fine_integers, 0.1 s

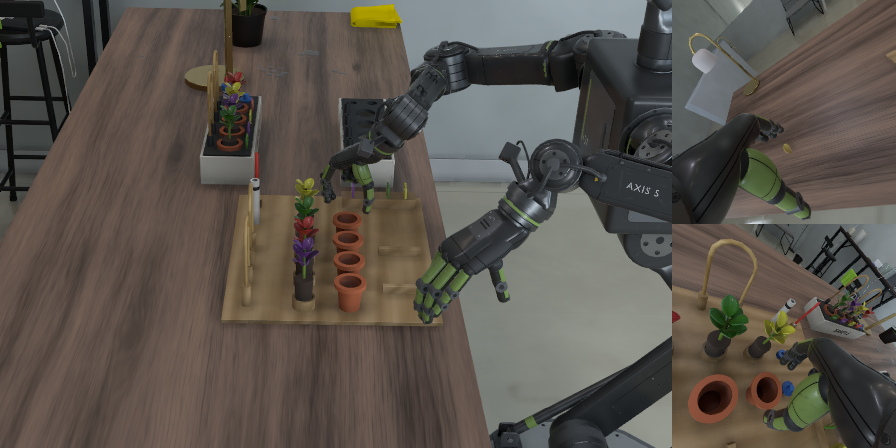R 502 -158 95, -1 -1 -100, 83 -56 0, 67, tips 15 6 125, 23 88 125, 6 88 125, -10 40 66, -21 39 60. L 368 423 257, 0 0 -100, -96 -26 0, 96, tips 15 12 123, 21 -106 124, 4 -106 125, -13 -107 122, -28 -104 102. Base. Camera 576 1563 1008, -3 -87 -49, -100 1 3
50164,-15826,9534,27720,14696,-170,6659,1517,628,12454,2342,8768,12543,636,8806,12517,-1008,4007,6586,-2147,3890,6011,36823,42273,25747,-24963,19057,-64,9600,1510,1200,12308,2108,-10566,12424,400,-10619,12530,-1252,-10691,12154,-2812,-10437,10222,0,0,0

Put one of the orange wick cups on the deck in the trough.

50227,-15232,8941,28566,12977,-195,6675,1529,596,12454,2340,8787,12543,632,8784,12446,-1013,4011,6647,-2119,3890,6028,36826,42254,25745,-24957,19051,-72,9600,1510,1201,12308,2108,-10565,12424,400,-10619,12530,-1252,-10691,12154,-2812,-10437,10222,-11,-9,2
